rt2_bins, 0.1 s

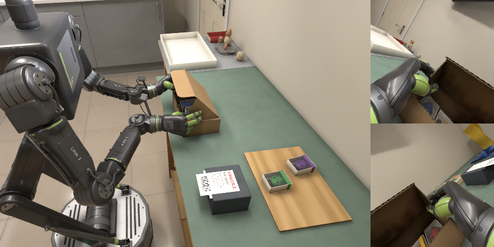R 499 -51 942, 91 40 -14, 43 -85 30, 2, tips 17 38 124, 25 57 127, 7 52 125, -10 43 56, -22 42 51. L 496 166 942, 92 -37 -15, -40 -86 -31, 17, tips 15 -32 124, 23 -66 125, 6 -62 125, -10 -41 61, -22 -40 56. Base. Camera 323 -775 1516, 14 76 -64, 98 -18 0

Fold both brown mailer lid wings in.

0 128 128 128 128 128 128 254 128 128 128 128 128 128 128 128 128 128 128 128 128 128 128 125 128 128 128 128 128 216 128 128 128 128 129 128 128 128 128 128 128 128 128 128 128 128 128 128
